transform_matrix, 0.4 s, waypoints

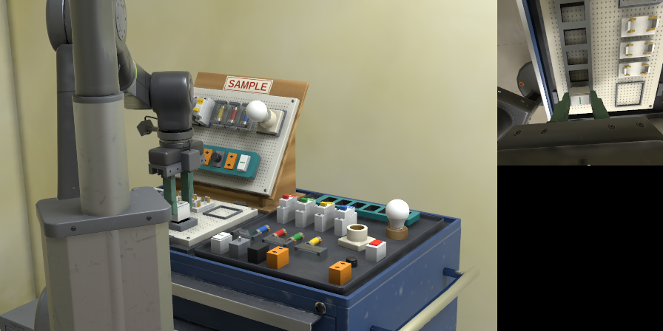R 446 -249 67, 0 0 -100, 54 -84 0, 35. Base. Camera -986 140 547, 90 -34 -26, -36 -93 -2
matrix: 0.841 0.541 -0.001 0.446 0.541 -0.841 -0.003 -0.249 -0.003 0.002 -1.000 0.067; gripper: 0.035
base: 0.000 0.000 0.000

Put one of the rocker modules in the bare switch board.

matrix: 0.841 0.541 -0.001 0.445 0.541 -0.841 -0.003 -0.250 -0.002 0.002 -1.000 0.066; gripper: 0.000
